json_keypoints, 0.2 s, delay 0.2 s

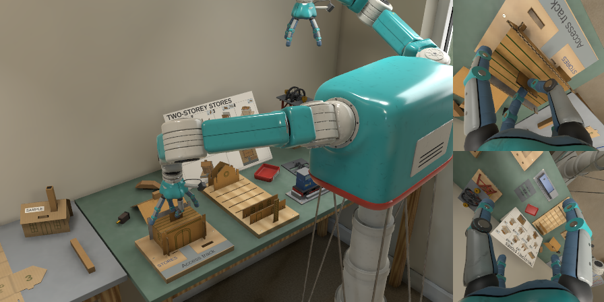R 446 -149 539, 0 0 -100, 0 100 0, 126, tips 0 -73 123, 72 0 123, 0 72 123, -72 0 123. L 411 456 117, 1 0 -100, -100 10 -1, 3, tips 0 7 123, 76 0 122, 0 -9 123, -82 0 119. Base. Camera -550 1062 931, 67 -57 -47, -66 -75 -2
{"right": {"points": [446.1, -149.2, 658.6, 445.6, -222.4, 538.7, 445.6, -76.3, 538.5], "thumb": [0.0, -72.6, 123.2], "index": [72.4, 0.0, 123.3], "middle": [0.0, 72.4, 123.3], "ring": [-72.4, 0.0, 123.3]}, "left": {"points": [409.8, 455.2, 236.6, 400.2, 456.6, 116.5, 422.7, 454.4, 116.8], "thumb": [0.0, 7.2, 122.7], "index": [75.7, 0.0, 122.0], "middle": [0.0, -8.7, 123.4], "ring": [-82.2, 0.0, 119.1]}, "base": [0.0, 0.0, 0.000]}

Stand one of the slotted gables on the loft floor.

{"right": {"points": [445.7, -149.4, 658.7, 445.3, -222.6, 538.8, 445.3, -76.5, 538.7], "middle": [0.0, 72.3, 123.3], "ring": [-72.3, 0.0, 123.3]}, "left": {"points": [429.1, 408.0, 275.6, 410.5, 410.4, 155.2, 451.6, 406.4, 155.9], "thumb": [0.0, 16.6, 122.6], "index": [92.2, 0.0, 112.5], "middle": [0.0, -18.1, 123.3], "ring": [-92.9, 0.0, 111.3]}}
